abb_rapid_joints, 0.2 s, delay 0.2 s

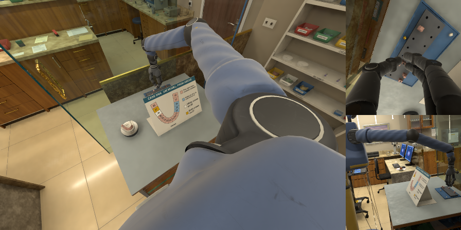R joints 87 44 -118 53 -67 16 -91, 880 -624 959, -5 1 -100, -97 -23 5, 4, tips 0 -15 177, 15 8 177, -15 15 179. Torso joints 925. Base. Head -45 52. Camera 112 -63 1733, 43 -43 -79, -71 -71 0
MoveAbsJ [86.9,44.1,-117.6,53.4,-66.8,16.4,-90.8], vmax, fine, tool0;
g_MoveTo 3.9;
Set_thumb [0.0,-14.8,176.6];
Set_index [15.2,8.3,177.1];
Set_middle [-15.2,14.9,178.9];
Set_torso [924.5];
Set_base [0.0,0.0,0.0];
Set_head [-45.1,51.9];

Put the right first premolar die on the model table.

MoveAbsJ [92.1,45.8,-119.9,64.7,-67.6,14.2,-92.3], vmax, fine, tool0;
g_MoveTo 0.0;
Set_thumb [0.0,-10.4,175.0];
Set_index [15.2,8.1,177.1];
Set_middle [-15.2,8.0,176.7];
Set_torso [923.0];
